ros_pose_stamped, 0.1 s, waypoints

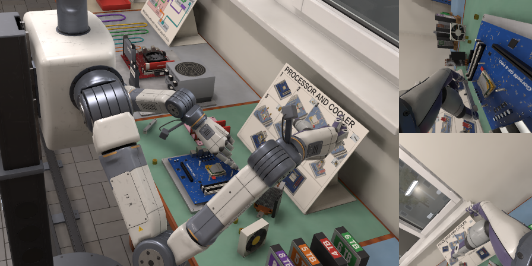R 499 -393 410, 46 88 -10, 89 -46 -1, 96, tips 15 -12 123, 21 106 124, 4 106 125, -13 107 122, -28 104 102. L 483 -68 68, 68 -1 -73, -1 100 -2, 58, tips 15 3 125, 15 -96 127, 6 -45 63, -11 -42 56, -22 -42 50. Camera -166 -1168 1008, 37 74 -56, 92 -39 8
right_pose: {position: {x: 0.4995, y: -0.3932, z: 0.4099}, orientation: {x: -0.636, y: -0.380, z: -0.573, w: 0.351}}
right_gripper: {position: 0.0960}
right_thumb: {thumb_x: 0.0149, thumb_y: -0.0120, thumb_z: 0.1231}
right_index: {index_x: 0.0211, index_y: 0.1056, index_z: 0.1242}
right_middle: {middle_x: 0.0039, middle_y: 0.1063, middle_z: 0.1253}
right_ring: {ring_x: -0.0125, ring_y: 0.1067, ring_z: 0.1216}
right_little: {little_x: -0.0281, little_y: 0.1043, little_z: 0.1022}
left_pose: {position: {x: 0.4826, y: -0.0685, z: 0.0682}, orientation: {x: -0.011, y: 0.930, z: -0.007, w: 0.366}}
left_gripper: {position: 0.0584}
left_thumb: {thumb_x: 0.0150, thumb_y: 0.0028, thumb_z: 0.1247}
left_index: {index_x: 0.0154, index_y: -0.0959, index_z: 0.1266}
left_middle: {middle_x: 0.0064, middle_y: -0.0453, middle_z: 0.0626}
left_ring: {ring_x: -0.0105, ring_y: -0.0425, ring_z: 0.0558}
left_little: {little_x: -0.0220, little_y: -0.0415, little_z: 0.0505}

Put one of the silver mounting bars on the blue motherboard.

right_pose: {position: {x: 0.4992, y: -0.3932, z: 0.4094}, orientation: {x: -0.635, y: -0.380, z: -0.573, w: 0.351}}
left_pose: {position: {x: 0.4825, y: -0.0684, z: 0.0673}, orientation: {x: -0.011, y: 0.931, z: -0.008, w: 0.366}}
left_gripper: {position: 0.0426}
left_thumb: {thumb_x: 0.0148, thumb_y: -0.0056, thumb_z: 0.1263}
left_index: {index_x: 0.0144, index_y: -0.0859, index_z: 0.1276}
left_middle: {middle_x: 0.0064, middle_y: -0.0446, middle_z: 0.0625}
left_ring: {ring_x: -0.0107, ring_y: -0.0427, ring_z: 0.0555}
left_little: {little_x: -0.0213, little_y: -0.0407, little_z: 0.0510}
